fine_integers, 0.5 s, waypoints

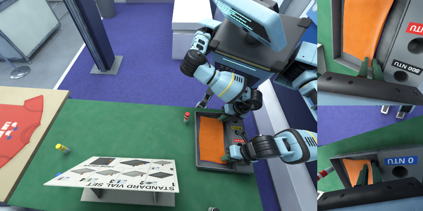R 403 67 33, 16 -30 -94, -46 82 -34, 12. L 593 166 35, 18 -30 -94, -45 82 -35, 12. Base. Camera 899 33 760, -43 -36 -83, -59 81 -4
40312,6715,3275,-7694,29156,-5151,1238,59326,16605,3518,-7484,29022,-5180,1250,0,0,0

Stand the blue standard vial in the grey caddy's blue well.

40312,6716,3475,-7669,29220,-4951,1793,59386,16604,3654,-7518,29028,-5147,1788,-40,6,2
